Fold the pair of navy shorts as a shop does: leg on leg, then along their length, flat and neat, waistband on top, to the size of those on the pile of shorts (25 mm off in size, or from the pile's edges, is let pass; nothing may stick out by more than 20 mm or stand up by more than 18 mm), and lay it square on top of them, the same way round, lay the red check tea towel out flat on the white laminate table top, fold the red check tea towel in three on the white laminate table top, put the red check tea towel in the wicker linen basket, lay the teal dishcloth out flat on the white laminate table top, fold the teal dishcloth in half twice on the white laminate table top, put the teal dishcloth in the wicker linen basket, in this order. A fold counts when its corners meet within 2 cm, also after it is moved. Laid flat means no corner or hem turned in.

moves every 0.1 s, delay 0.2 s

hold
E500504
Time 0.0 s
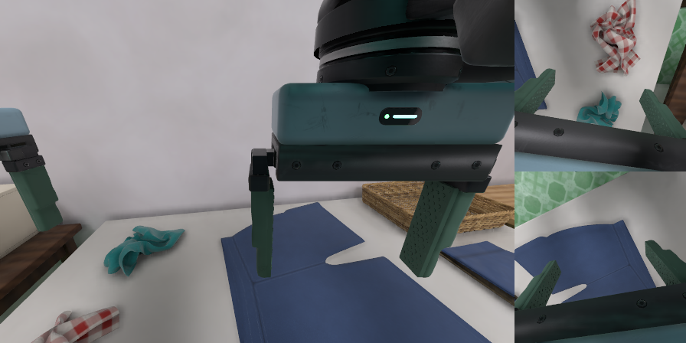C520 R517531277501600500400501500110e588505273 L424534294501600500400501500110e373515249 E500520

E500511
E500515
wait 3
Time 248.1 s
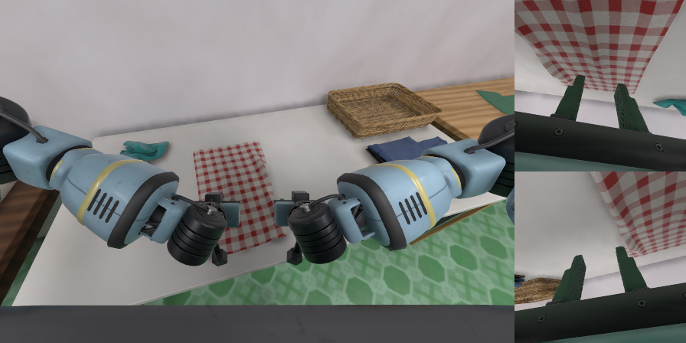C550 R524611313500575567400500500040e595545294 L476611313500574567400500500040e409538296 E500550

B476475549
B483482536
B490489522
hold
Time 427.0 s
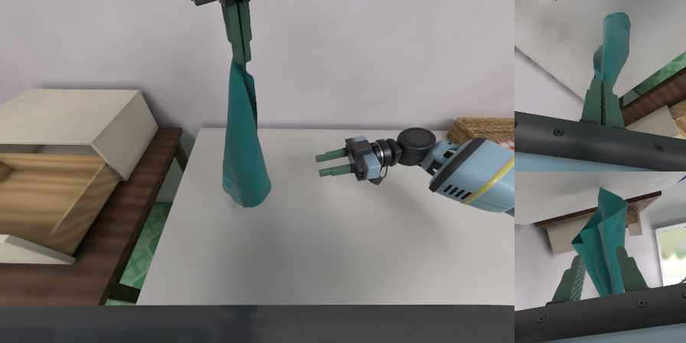C550 R542593331406534503497500400041e629563262 L494528333509599514412514455002e427492284 E500550

hold
hold
hold
hold
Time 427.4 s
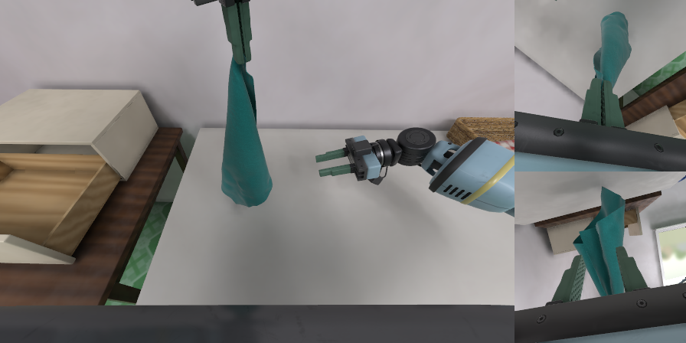C550 R542593331406534503497500400041e629563262 L494528333509599514412514455002e427492284 E500550

hold
hold
hold
hold
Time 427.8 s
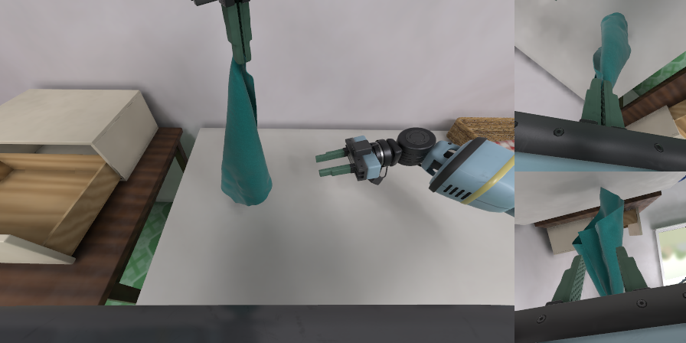C550 R542593331406534503497500400041e629563262 L494528333509599514412514455002e427492284 E500550

hold
hold
hold
hold
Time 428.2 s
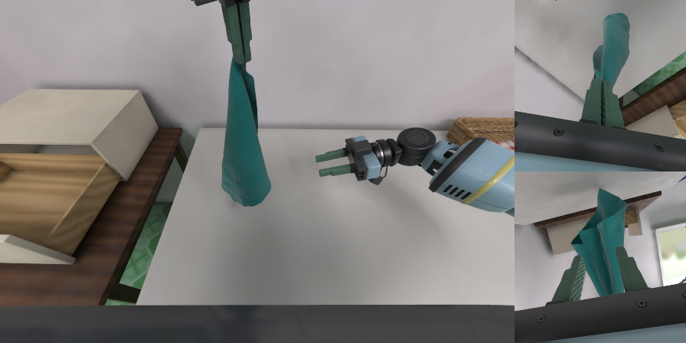C550 R542593331406534503497500400041e629563262 L494528333509599514412514455002e427492284 E500550

hold
hold
hold
hold
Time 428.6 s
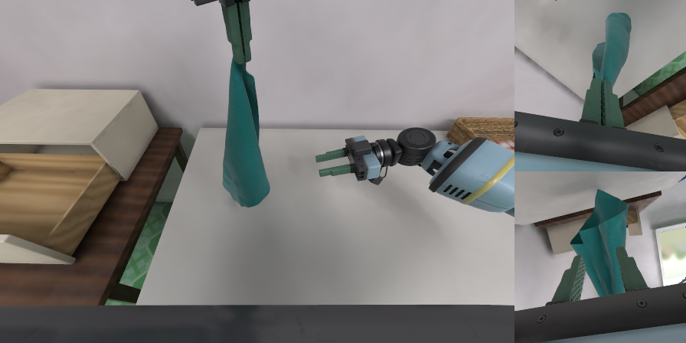C550 R542593331406534503497500400041e629563262 L494528333509599514412514455002e427492284 E500550

hold
hold
hold
hold
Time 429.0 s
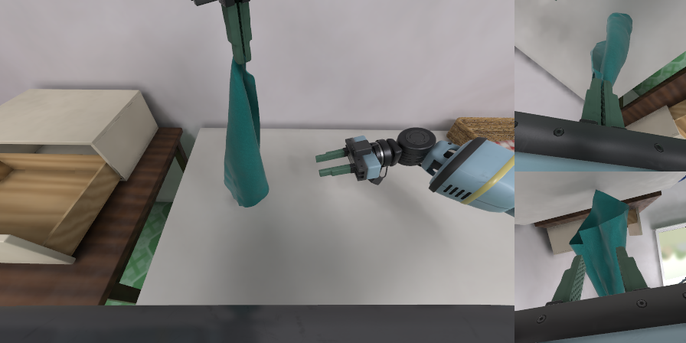C550 R542593331406534503497500400041e629563262 L494528333509599514412514455002e427492284 E500550

hold
R499501500500500500509 L500500500500501500500
R499501501 L500499500500503500500
R498501502500500501500 L500499501500506501500
R498501502500500502500 L500499501501508501500
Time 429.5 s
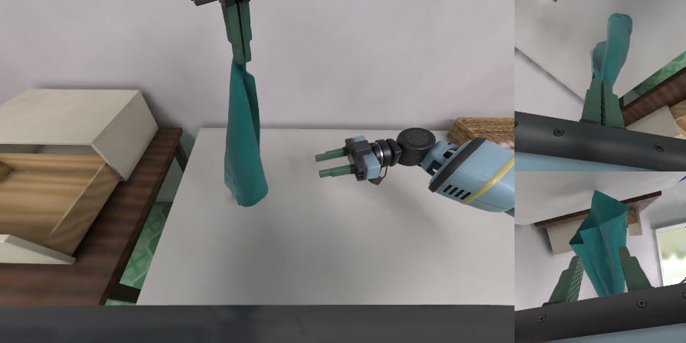C550 R542593331406534503496500400046e629563262 L494528333509599514412514455002e427492284 E500550

R497502501500500502500 L500499500501508501500
R498502502500500502500 L500498500501508501500
R498502502500500502500e496508501 L500499500501509501500
R498502502500500502500e496509500 L500499500501509501500
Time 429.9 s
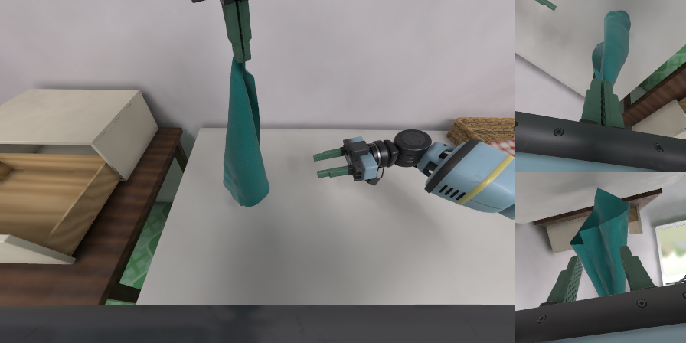C550 R541594332405532503497500400050e628564263 L494527333509599514407513466002e427492284 E500550

R497502502e497507501 L500499500501508501500
R497502501500500502500 L500499500500508501500
R497501502 L500499500500509502500
R498501502500500502500 L500498500501509502500
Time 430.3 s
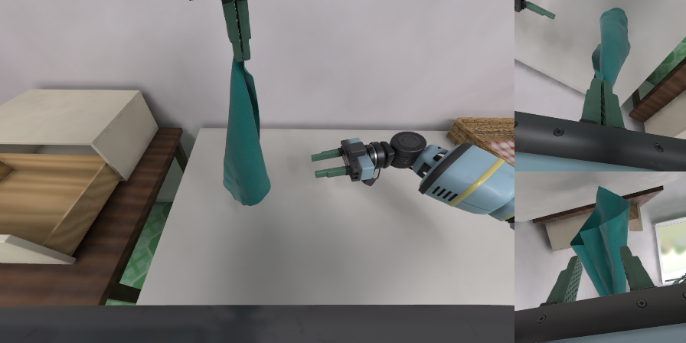C550 R540594333405530503497500400050e627567263 L494527333509599514403512479002e427493285 E500550

R498502502e496509500 L500499500501509501500e500498499
R497503502500500502500 L500499500501509501500
R497502502 L500499500501508501500
R498502502500500502500 L500499500500508501500
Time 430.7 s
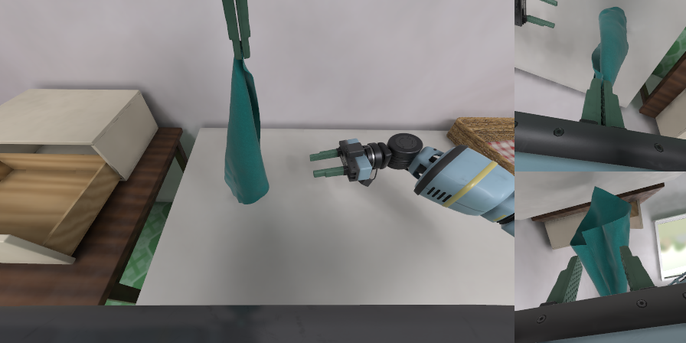C550 R539595334404527503497500400050e626570264 L494526333509599514401510492002e427493285 E500550

R498501502 L500499500500509501500
R497502501500500502500e496508500 L500499500501509502500
R497502501e495510499 L500499500501508502500
R498503501500500502500e495510499 L500499499501508501500
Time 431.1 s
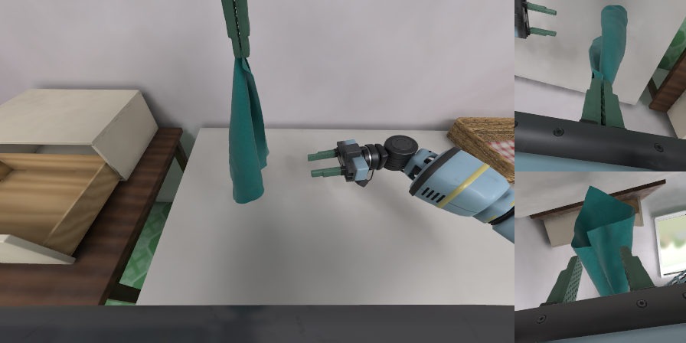C550 R538596334403524503497500400050e624572264 L494526333509599513401509505002e428493285 E500550

R498501502 L500499500501509501500
R497502502500500502500 L500499500501509501500
R497501503 L500498500501508501500
R498502502500500502500 L500499500500508501500
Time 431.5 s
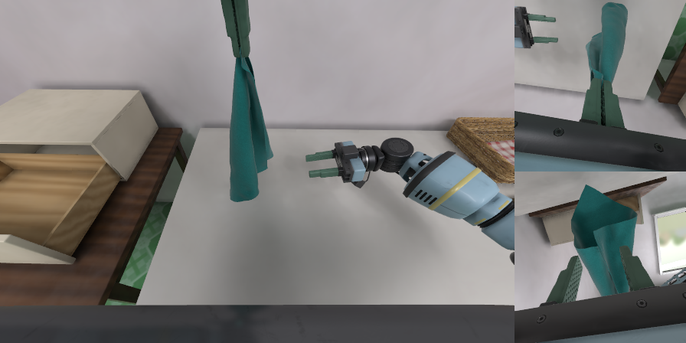C550 R536597335402522503497500400050e622576264 L494526333509599514402507518002e428494286 E500550

R498501502 L500499500500509501500
R497502501500500502500e495508500 L500499500501509502500
R497502502e494510499 L500499500501509502500
R498503502500500502500e495509499 L500499500501509501500
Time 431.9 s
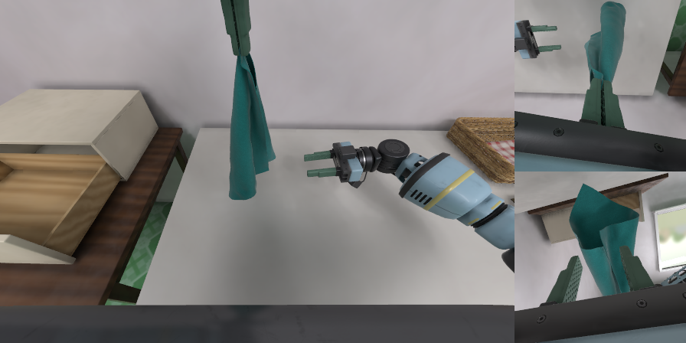C550 R535597336402519503497500400050e621577265 L494525333509599513405505530002e428494286 E500550

R498502502e496506500 L500499500501508501500
R497502502500500502500e496504501 L500499500501508501500
R497501502500500502500 L501499500501509501500
R498502501500500502500 L500499500500509501500
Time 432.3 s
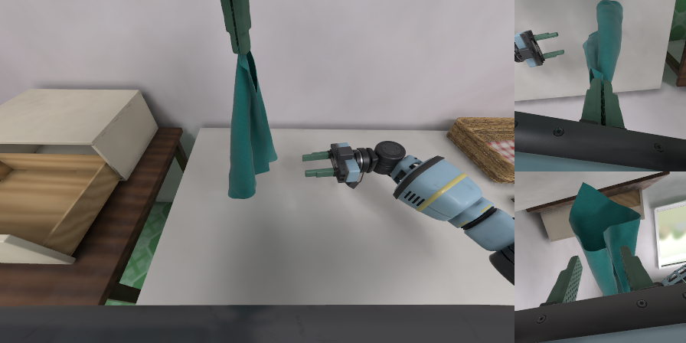C550 R534598337401517503497500400050e618581265 L494524333509599514409503542002e428495286 E500550

R498502501 L500499500500507501500
R499501501500500501500 L500499500500505501500
hold
hold
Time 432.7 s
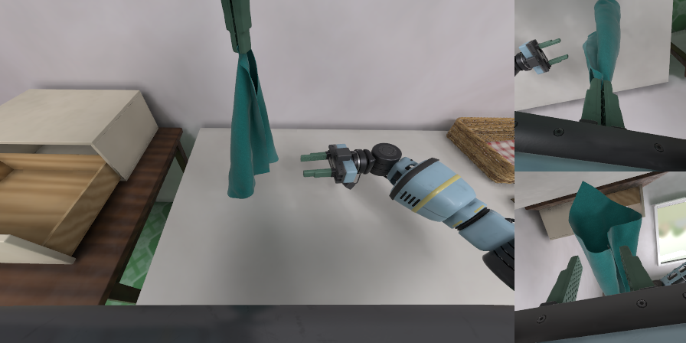C550 R533599337401514503497500400050e617582265 L494524333509599513415501552002e428495287 E500550

hold
hold
hold
hold
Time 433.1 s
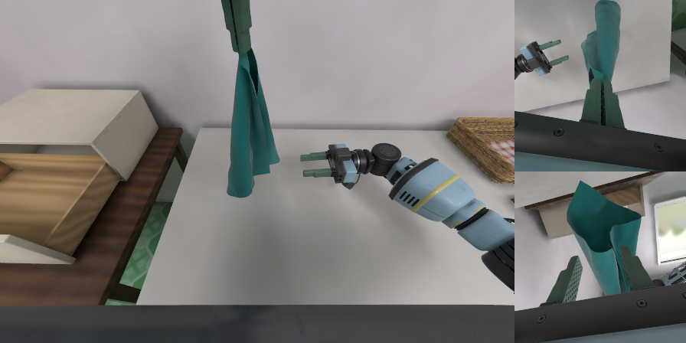C550 R533599337401514503497500400050e617583265 L494524333509599513415501553002e428495287 E500550

hold
hold
hold
hold
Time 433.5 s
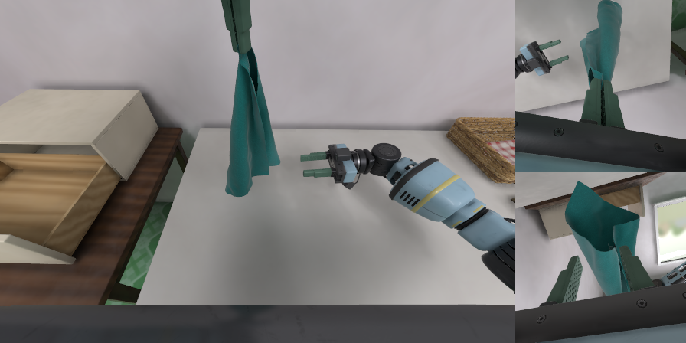C550 R533599337401514503497500400050e617583265 L494524333509599513415501553002e428495287 E500550

hold
hold
hold
hold
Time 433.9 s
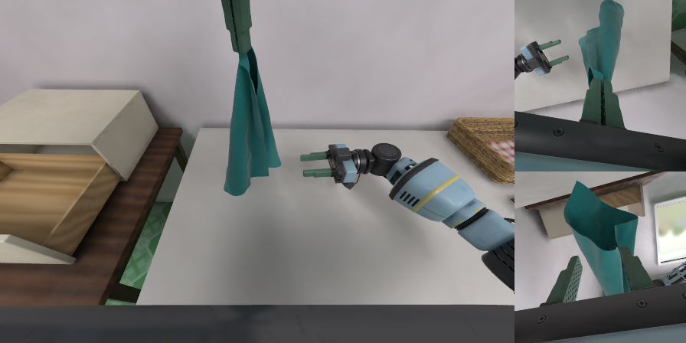C550 R533599337401514503497500400050e617582265 L494524333509599513415501553002e428495287 E500550

hold
hold
hold
hold
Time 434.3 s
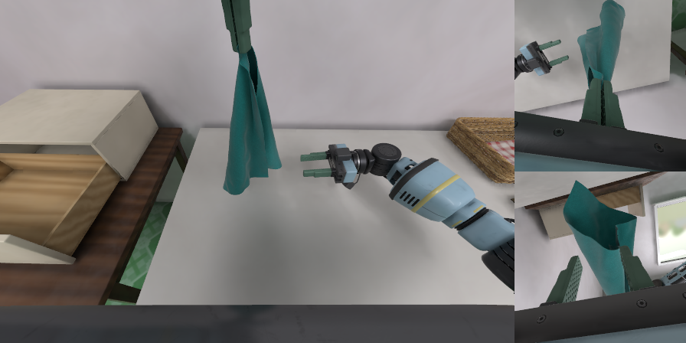C550 R533599337401514503497500400050e617582265 L494524333509599513415501553002e428495287 E500550

hold
hold
hold
hold
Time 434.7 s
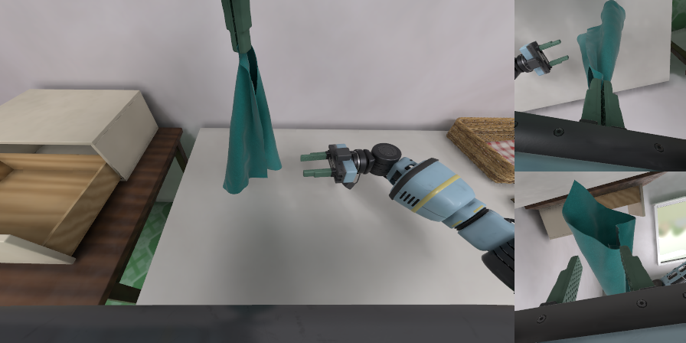C550 R533599337401514503497500400050e617582265 L494524333509599513415501553002e428495287 E500550

hold
hold
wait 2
R495500497500500501476
R490501493500500502500
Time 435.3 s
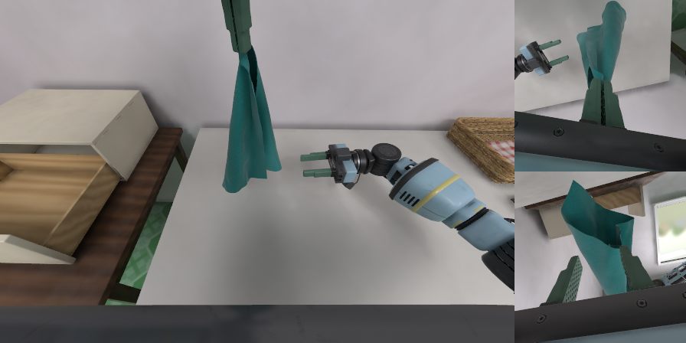C550 R533599337401514503497500400050e617582265 L494524333509599513415501553002e428495287 E500550

R484502489500500503500
R480502487500500504500e494517492
R478502485500500504500e492518491
R478503486500500504500e493514493
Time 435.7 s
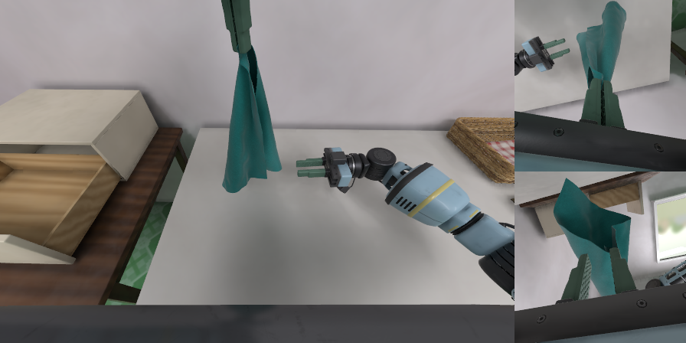C550 R528600334401511503497500400026e616584264 L494524333509599513415501553002e428495287 E500550

R477501488501500504500e493510496
R476503489500500503500
R475500494500500502500
R474500498
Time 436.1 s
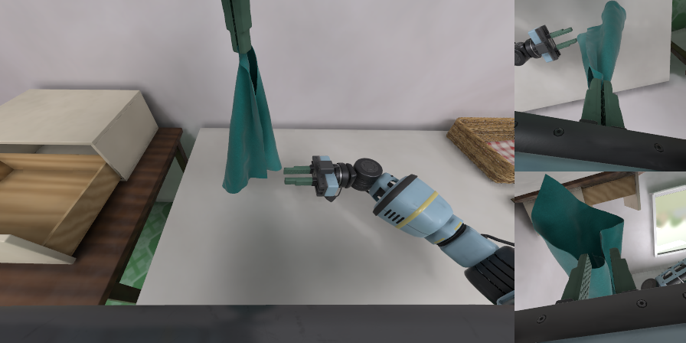C550 R518600329400505503497500400026e613591261 L494524333509599513415501553002e428495287 E500550

R473498500
R474498501
R480499501e491500509
R486500501
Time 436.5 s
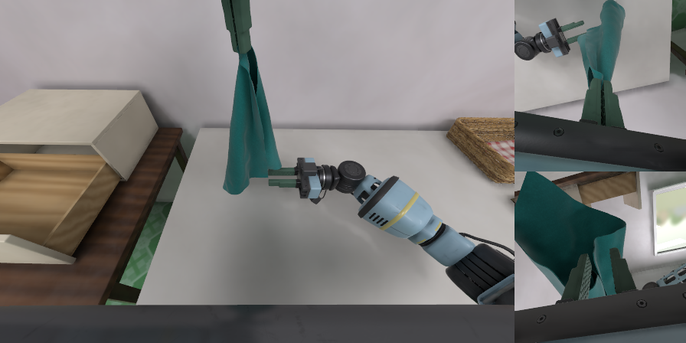C550 R508600328400503503497500400026e608594264 L494524333509599513415501553002e428495287 E500550

R493500501
hold
hold
hold
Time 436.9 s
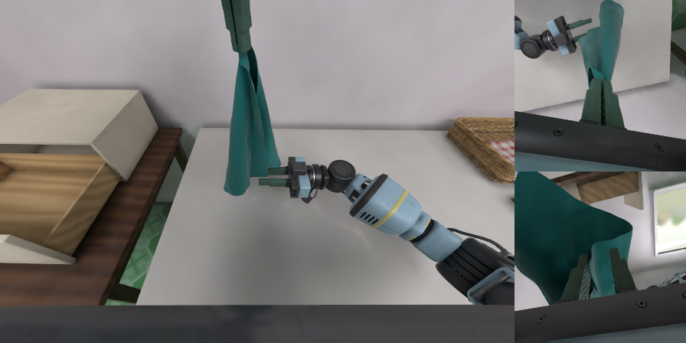C550 R502600328400503503497500400026e604594266 L494524333509599513415501553002e428495287 E500550

hold
hold
hold
hold
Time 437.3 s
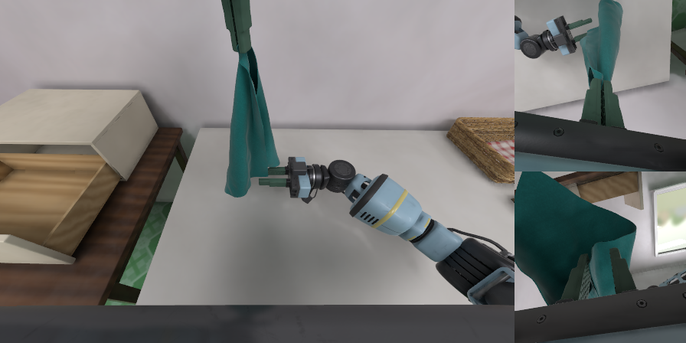C550 R502600328400503503497500400026e604594266 L494524333509599513415501553002e428495287 E500550

hold
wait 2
R500500500500500500491
hold
R500500500500500500492
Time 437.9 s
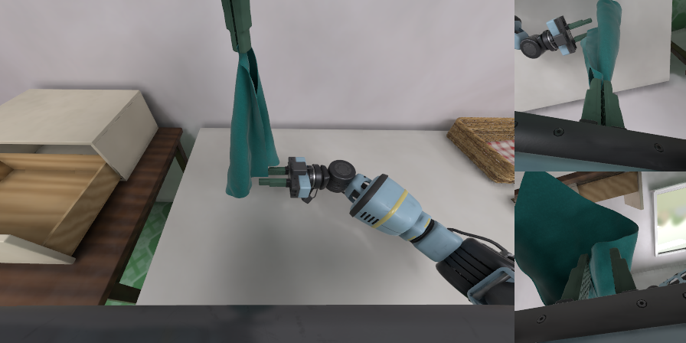C550 R502600328400503503497500400026e604594266 L494524333509599513415501553002e428495287 E500550

hold
R500500500500500500495
hold
R499500500500500500497
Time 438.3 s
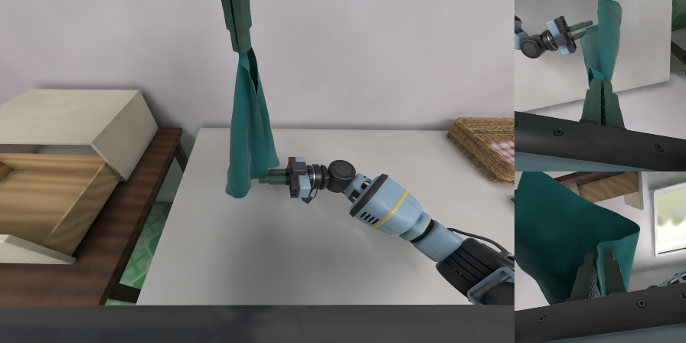C550 R502600328400503503497500400011e604594266 L494524333509599513415501553002e428495287 E500550

hold
hold
hold
hold
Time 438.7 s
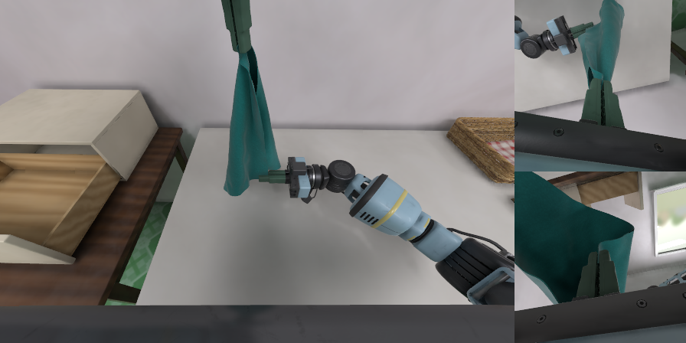C550 R502600328400503503497500400002e604594266 L494524333509599513415501553002e428495287 E500550

hold
hold
hold
hold
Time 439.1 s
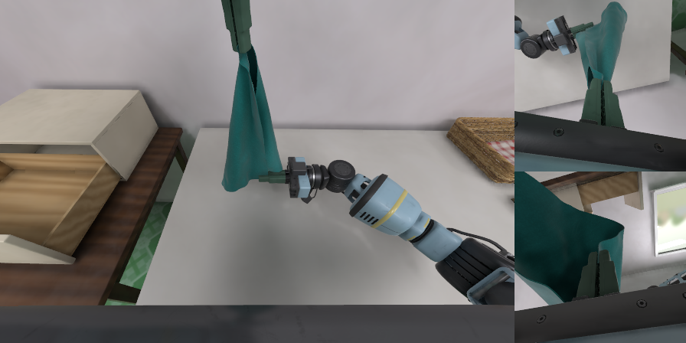C550 R502600328400503503497500400002e604594266 L494524333509599513415501553002e428495287 E500550

hold
hold
hold
hold
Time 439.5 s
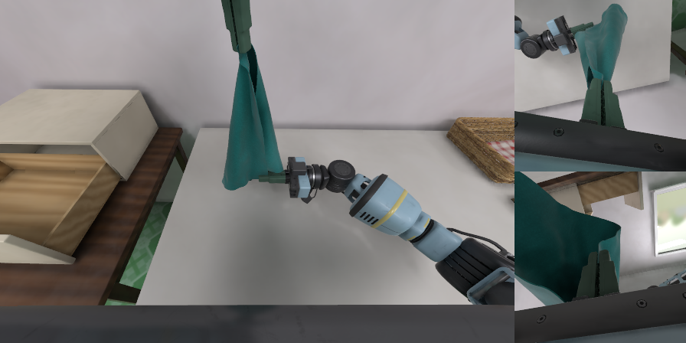C550 R502600328400503503497500400002e604594266 L494524333509599513415501553002e428495287 E500550

hold
hold
hold
hold
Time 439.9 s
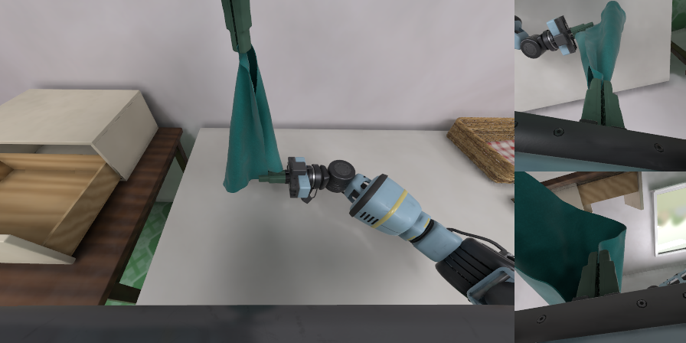C550 R502600328400503503497500400002e604594266 L494524333509599513415501553002e428495287 E500550

hold
hold
hold
hold
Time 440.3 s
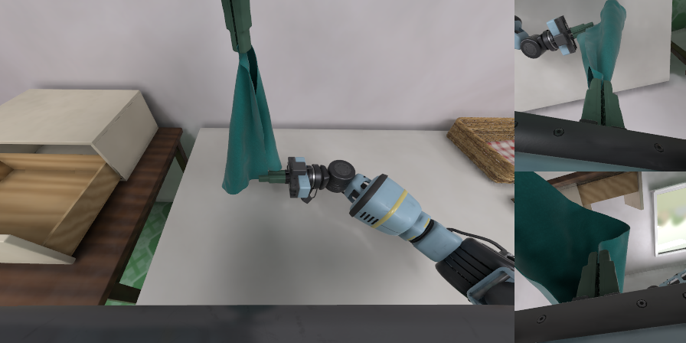C550 R502600328400503503497500400002e604594266 L494524333509599513415501553002e428495287 E500550

hold
hold
hold
hold
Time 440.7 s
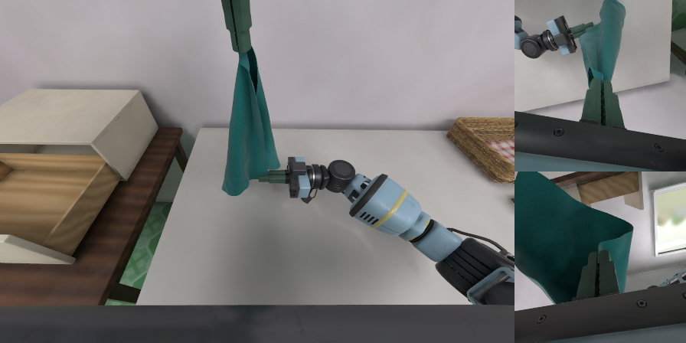C550 R502600328400503503497500400002e604594266 L494524333509599513415501553002e428495287 E500550

hold
hold
hold
hold
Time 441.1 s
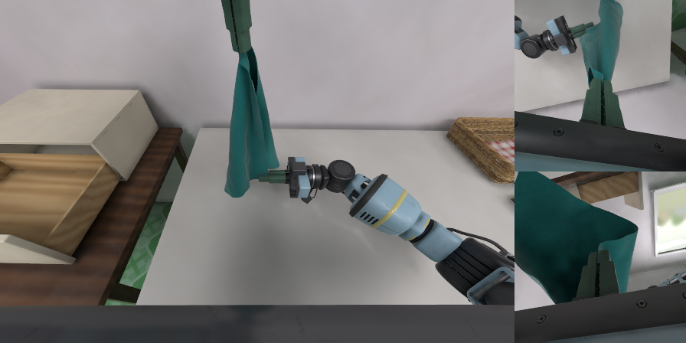C550 R502600328400503503497500400002e604594266 L494524333509599513415501553002e428495287 E500550

hold
R504498500500500497500 L498501500500497498500
R507497501500501494500 L495501499499493496500
R511495502500501491500 L492502499497489494500e485501498
R513495502500501489500 L490503499496486493500e482501497
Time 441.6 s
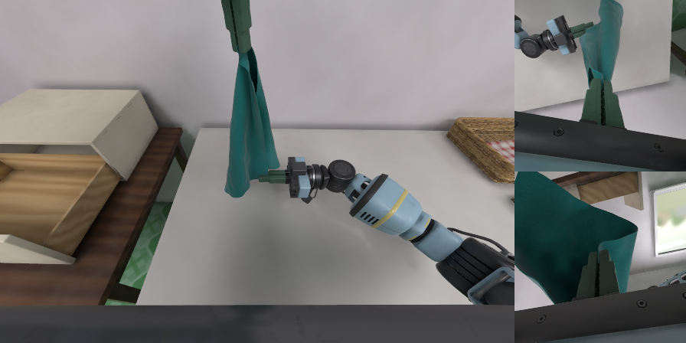C550 R502600328400505503497500400002e605594267 L494524333510599513415502552002e427495287 E500550

R515494503500501488500 L489503500497485492500
R515494502500501487500 L489503499497485491500
R516493502500500487500 L489503500496485491500
R516492502500500487500 L489503500496485491500
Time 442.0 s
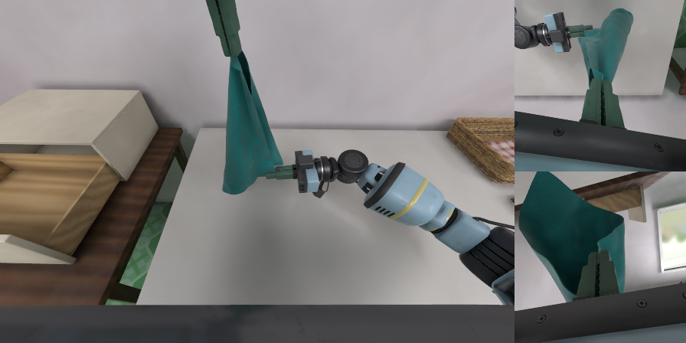C550 R507598329402518505495501400002e612585269 L491525332516598511408511537002e420496286 E500550

R516491502500501487500 L489504500496485492500
R516490502500501487500 L488504500496484492500
R515489501500501487500e510472505 L489504500495485491500e479505494
R514489501500501487500e508472505 L489505500494486491500
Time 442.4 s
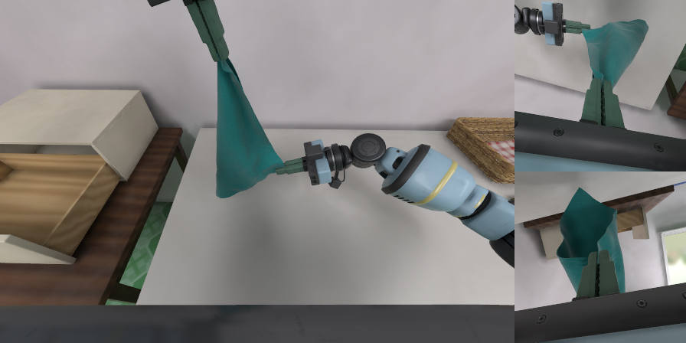C550 R514594330408539506494502400002e618573271 L485527332527596511404526511002e411499285 E500550

R514489501500501487500 L490505500494487491500
R513488501501501487500 L490505501493487490500
R514486501501501487500 L490506501492487490500
R514484501500501487500 L489507501492487490500
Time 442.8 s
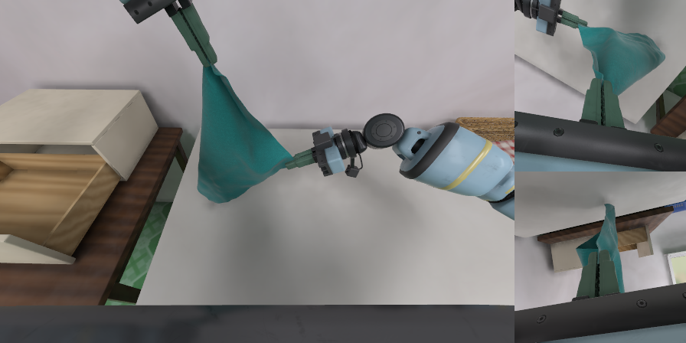C550 R520590330416553507493502400002e621562273 L481528332536593510408537491002e402502283 E500550

R514483501500501486500 L490506501493487490500
R514483501501501486500 L490506501493487490500
R514482501501501487500 L491507501492487490500
R514482500500501487500 L491507501492488490500
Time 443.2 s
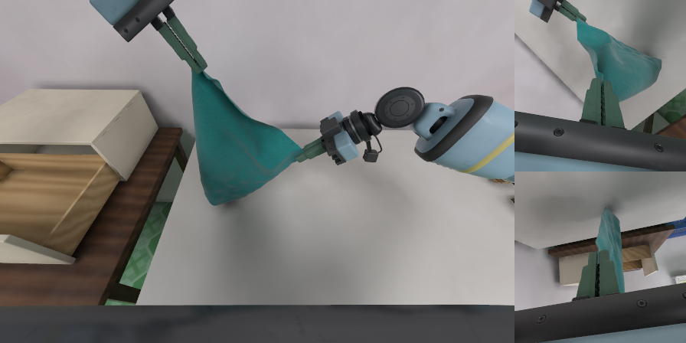C550 R527583330430571509492505400002e622552274 L476531333549587508420549466002e394507281 E500550

R513482501500501487500 L492508501492488491500
R511481501501501487500e494476506 L493509501491488491500e486509493
R510480500501500487500 L494509501489489490500e488509494
R509479501501500487500 L494510501488490490500
